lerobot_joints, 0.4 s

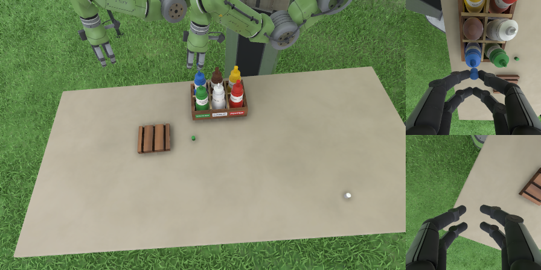R joints 34 -14 64 73 113 157 17, 429 -433 974, 11 -6 -99, 49 87 0, 24, tips 18 -20 146, 18 20 146, -18 20 146, -18 -20 146. L joints -52 -24 60 91 115 156 17, 310 -102 975, 11 -17 -98, 86 52 1, 9, tips 19 14 146, 18 -12 146, -18 -7 146, -18 5 146. Torso joints 745. Base. Camera 841 251 1595, -40 -26 -88, -46 88 -5
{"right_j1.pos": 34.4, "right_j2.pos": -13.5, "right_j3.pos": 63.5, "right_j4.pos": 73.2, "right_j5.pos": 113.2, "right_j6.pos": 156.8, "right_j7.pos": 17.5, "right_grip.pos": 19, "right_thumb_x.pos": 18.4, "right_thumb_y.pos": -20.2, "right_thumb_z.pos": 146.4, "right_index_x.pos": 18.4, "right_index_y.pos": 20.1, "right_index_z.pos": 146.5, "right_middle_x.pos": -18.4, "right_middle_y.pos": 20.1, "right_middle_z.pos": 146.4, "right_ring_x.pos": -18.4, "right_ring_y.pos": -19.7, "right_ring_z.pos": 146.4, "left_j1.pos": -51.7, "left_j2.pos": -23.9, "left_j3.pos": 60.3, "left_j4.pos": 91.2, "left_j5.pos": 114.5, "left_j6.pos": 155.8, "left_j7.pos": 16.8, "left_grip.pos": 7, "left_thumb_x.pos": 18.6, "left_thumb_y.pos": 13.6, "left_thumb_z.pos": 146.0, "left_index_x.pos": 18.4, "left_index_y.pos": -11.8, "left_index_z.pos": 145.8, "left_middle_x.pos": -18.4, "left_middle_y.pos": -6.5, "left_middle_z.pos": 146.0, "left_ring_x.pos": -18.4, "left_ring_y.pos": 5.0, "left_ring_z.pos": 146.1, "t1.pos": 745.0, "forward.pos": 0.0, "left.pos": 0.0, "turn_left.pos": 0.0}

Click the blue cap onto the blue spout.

{"right_j1.pos": 37.5, "right_j2.pos": -16.3, "right_j3.pos": 73.4, "right_j4.pos": 62.5, "right_j5.pos": 120.8, "right_j6.pos": 147.2, "right_j7.pos": 26.2, "right_grip.pos": 19, "right_thumb_x.pos": 18.4, "right_thumb_y.pos": -20.3, "right_thumb_z.pos": 146.4, "right_index_x.pos": 18.4, "right_index_y.pos": 20.3, "right_index_z.pos": 146.5, "right_middle_x.pos": -18.4, "right_middle_y.pos": 19.6, "right_middle_z.pos": 146.6, "right_ring_x.pos": -18.4, "right_ring_y.pos": -20.0, "right_ring_z.pos": 146.5, "left_j1.pos": -51.8, "left_j2.pos": -23.3, "left_j3.pos": 59.5, "left_j4.pos": 91.4, "left_j5.pos": 115.2, "left_j6.pos": 155.4, "left_j7.pos": 17.2, "left_grip.pos": 0, "left_thumb_x.pos": 18.6, "left_thumb_y.pos": 7.6, "left_thumb_z.pos": 143.6, "left_index_x.pos": 18.4, "left_index_y.pos": -2.3, "left_index_z.pos": 142.3, "left_middle_x.pos": -18.4, "left_middle_y.pos": 1.6, "left_middle_z.pos": 142.1, "left_ring_x.pos": -18.4, "left_ring_y.pos": -4.6, "left_ring_z.pos": 141.5, "t1.pos": 745.0, "forward.pos": 0.0, "left.pos": -0.2, "turn_left.pos": 0.0}
